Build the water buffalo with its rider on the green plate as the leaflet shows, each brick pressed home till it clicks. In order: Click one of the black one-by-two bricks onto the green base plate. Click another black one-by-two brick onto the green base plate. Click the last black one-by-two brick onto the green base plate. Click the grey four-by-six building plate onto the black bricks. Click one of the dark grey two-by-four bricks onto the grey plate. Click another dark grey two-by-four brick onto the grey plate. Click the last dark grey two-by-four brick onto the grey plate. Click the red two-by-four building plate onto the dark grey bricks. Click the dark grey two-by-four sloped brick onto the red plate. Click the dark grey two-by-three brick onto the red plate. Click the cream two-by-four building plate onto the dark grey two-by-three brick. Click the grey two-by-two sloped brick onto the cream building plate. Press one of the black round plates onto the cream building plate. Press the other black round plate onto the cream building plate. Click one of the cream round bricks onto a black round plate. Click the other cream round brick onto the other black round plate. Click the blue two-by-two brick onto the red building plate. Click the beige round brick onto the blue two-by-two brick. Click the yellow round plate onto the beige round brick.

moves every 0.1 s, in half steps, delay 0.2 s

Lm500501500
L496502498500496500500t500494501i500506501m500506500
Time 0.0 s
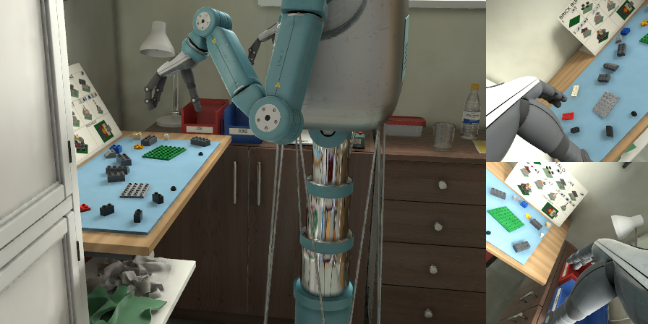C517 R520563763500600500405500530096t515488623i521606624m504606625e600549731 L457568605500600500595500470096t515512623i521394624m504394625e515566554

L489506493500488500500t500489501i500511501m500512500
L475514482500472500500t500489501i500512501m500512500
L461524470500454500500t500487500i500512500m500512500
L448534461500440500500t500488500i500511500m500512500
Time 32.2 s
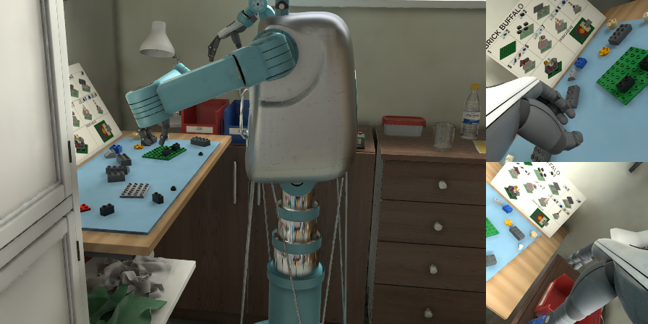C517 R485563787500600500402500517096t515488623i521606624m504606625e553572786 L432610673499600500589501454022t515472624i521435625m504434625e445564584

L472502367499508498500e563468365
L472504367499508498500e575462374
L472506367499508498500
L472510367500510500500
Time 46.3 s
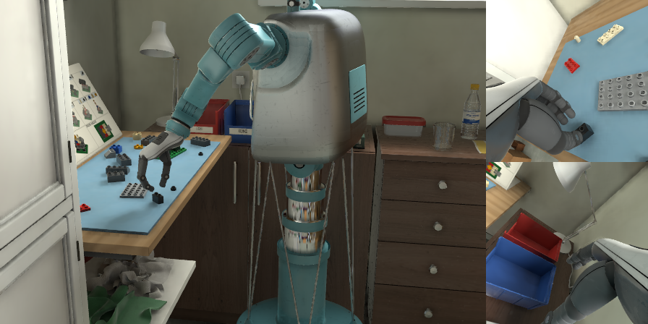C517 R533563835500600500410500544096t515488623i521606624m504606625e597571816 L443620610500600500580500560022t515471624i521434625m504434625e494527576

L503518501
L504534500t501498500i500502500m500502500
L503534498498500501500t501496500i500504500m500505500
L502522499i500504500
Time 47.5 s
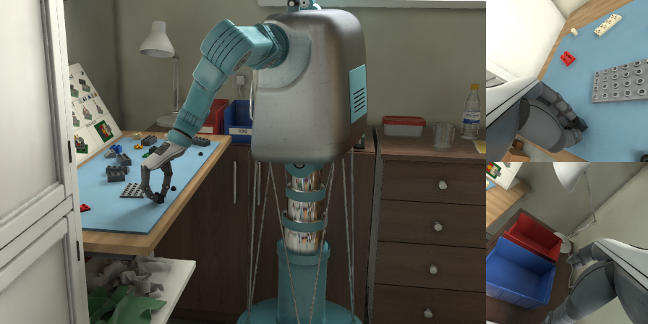C517 R533563835500600500410500544096t515488623i521606624m504606625e597571816 L443627610500600500580500561012t515468624i521441625m504441625e490531577

L496480505500504500500m500507497
L474466537500522500500
L449456573500544500500
L443456603500552500500
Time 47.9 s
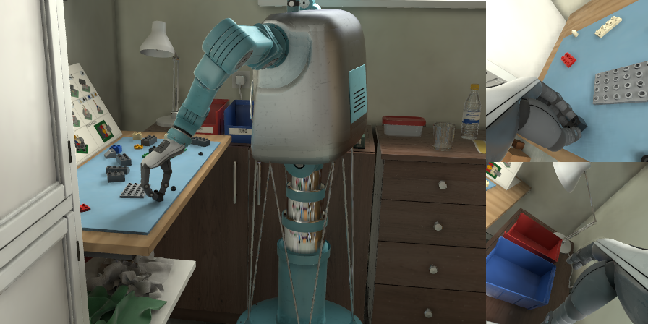C517 R533563835500600500410500544096t515488623i521606624m504606625e597571816 L443624611500600500581500558010t516466624i522441625m504441625e491530577

L453462618500552500500
L461470627500548500500
L466476633500546500500
L472484634500542500500
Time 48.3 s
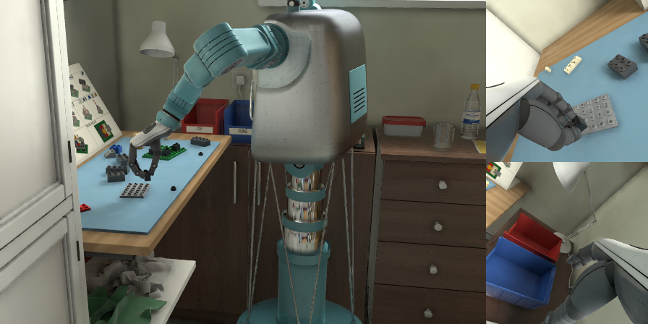C517 R533563835500600500410500544096t515488623i521606624m504606625e597571816 L432615633500600500597500525010t516466624i522441625m504441625e480536580

L476488637501540502500
L478492637503538501500
L481496638502538499500e413548584
L487500639500536500500e416540593
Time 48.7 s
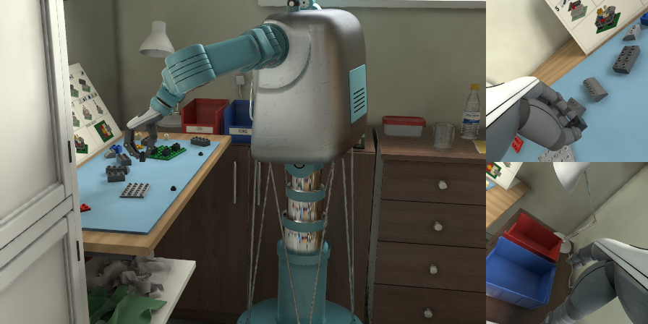C517 R533563835500600500410500544096t515488623i521606624m504606625e597571816 L426612662500600500600500495010t516466624i522441625m504441625e461548592

L489502640501534502500e425536604
L494506640501530502500
L497510640500528500500
L504516641502524499500
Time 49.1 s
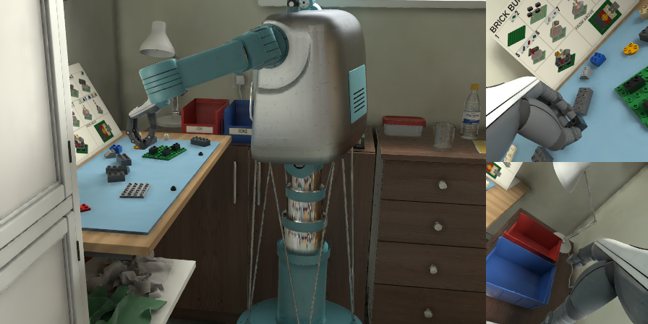C517 R533563835500600500410500544096t515488623i521606624m504606625e597571817 L424612691500600500595500470010t516466624i522441625m504441625e445557614

L511522636503520501500e470530619
L525532618501508502500e483530614
L535536596501498502500e497532603
L534532556501490502500
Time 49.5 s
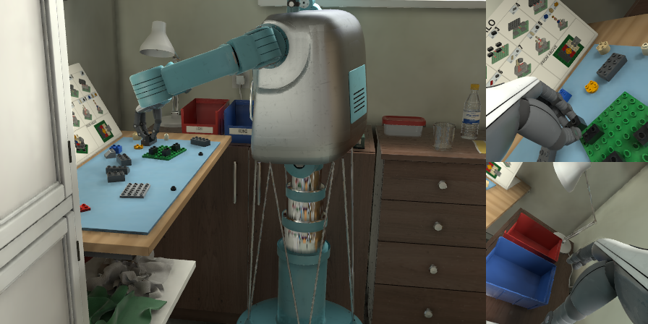C517 R533563835500600500410500544096t515488623i521606624m504606625e597572817 L425616720500600499589500455010t516466624i522441625m504441625e438563639

L529524520503486501500
L519516500502488499500
L510508496
L503504498500498500500
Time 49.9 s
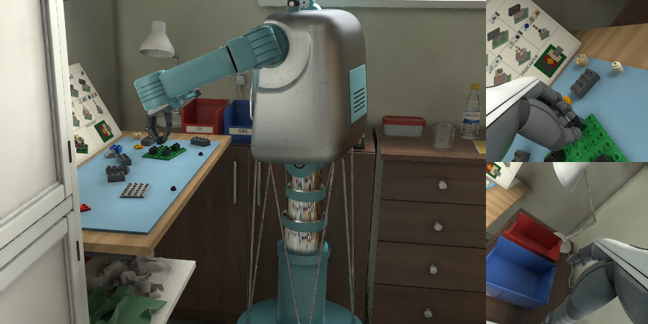C517 R533563835500600500410500544096t515488623i521606624m504606625e597571816 L432622731500600500592500462010t516466624i522441625m504441625e440568649

hold
hold
hold
hold
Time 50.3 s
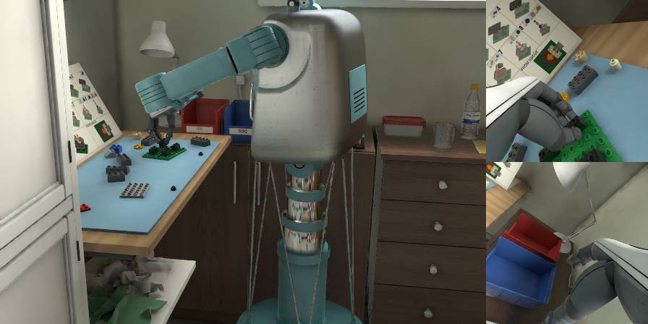C517 R533563835500600500410500544096t515488623i521606624m504606625e597571816 L433623730500600500593500463010t516466624i522441625m504441625e440569649

hold
hold
L499500498t502483494
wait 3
L499504498500502500500
L498508497500504500500
L498508497500504500500
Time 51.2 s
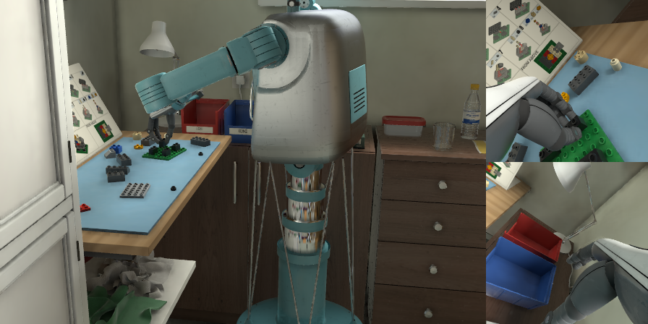C517 R533563835500600500410500544096t515488623i521606624m504606625e597571816 L432623730500600500593500463010t516466624i522441625m504441625e440569648

L501508497
L502510499
L500512500
L502514499
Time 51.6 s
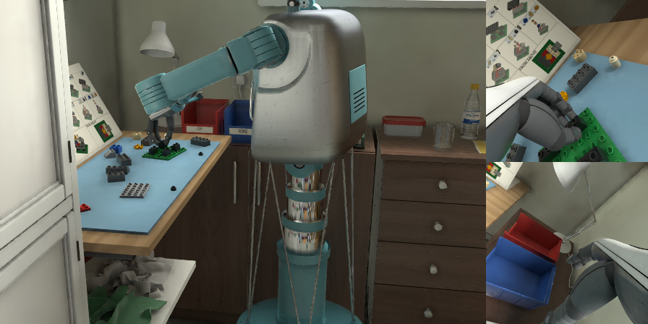C517 R533563835500600500410500544096t515488623i521606624m504606625e597571816 L432624729500600500592500461010t516466624i522441625m504441625e440570647

L502516499
hold
hold
hold
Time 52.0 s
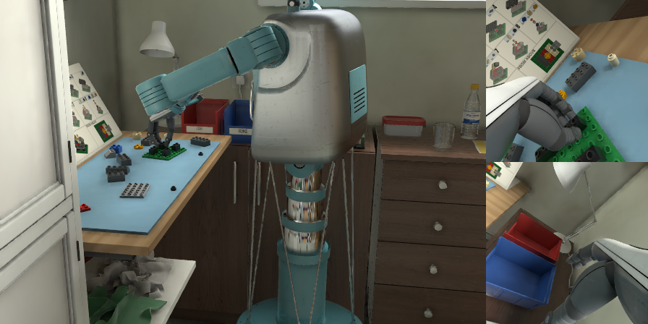C517 R533563835500600500410500544096t515488623i521606624m504606625e597571816 L432626729500600500592501461010t516466624i522441625m504441625e441570647

L500506500t501491498i499505499m500503499
L500500500t500499500i500500501m500501500
L500496500t500501500i500499500m500499500
L500492500t500501500i500498500m500498500
L500478500t500502499i500498499m500498499
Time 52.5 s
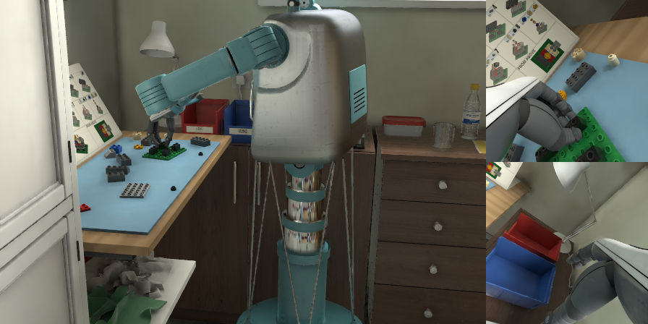C517 R533563835500600500410500544096t515488623i521606624m504606625e597572816 L432625729500600500592500461013t516468624i522440626m504440625e441570647

L500464500i500497500m500497500
L500458500t500502500m500498500
L498460501i500498500m500497500e490476504
L500472500m500498500
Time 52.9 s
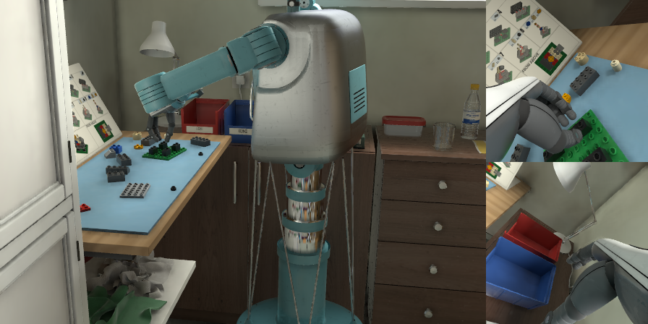C517 R533563835500600500410500544096t515488623i521606624m504606625e597571817 L432619729500600500592500461017t515470624i522437625m504437625e440567647

L500484500i500499500
L500494500
hold
hold
